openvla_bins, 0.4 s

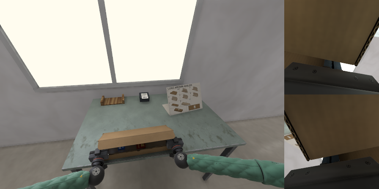R 214 295 806, -13 -50 85, -99 3 -13, 2. L -290 338 738, -19 -49 85, -98 14 -14, 3. Base. Camera 1650, 0 -84 -55

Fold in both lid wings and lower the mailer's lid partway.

128 129 128 129 128 128 50 128 128 128 128 128 128 12 128 128 128
